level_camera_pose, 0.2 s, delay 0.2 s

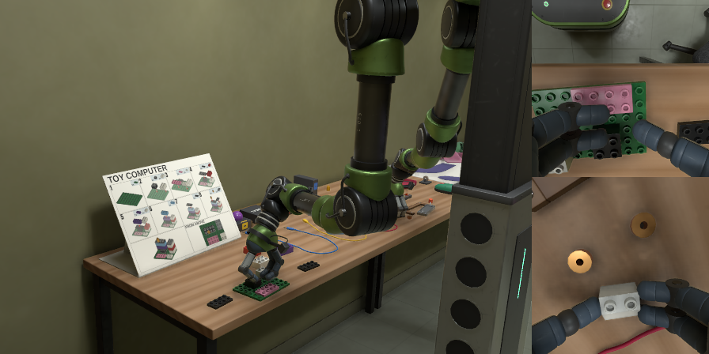R 487 665 1962, 3 100 -7, 40 -7 -91, 28, tips 0 -23 129, 12 22 131, -12 22 131. L 0 632 1327, -2 100 -1, -74 -3 -67, 19, tips 0 19 129, 12 -17 130, -12 -17 130. Base. Camera 672, 1 26 97, 100 -2 0
R622666741503600493540493409028t500500500i500500500m500500500 L500658582498600499426497433019t500500500i500500500m500500500 B500500500

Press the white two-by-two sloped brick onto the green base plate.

R622666741503600493540493409011t500509496i500493497m500493497 L494657583497600503478502403019
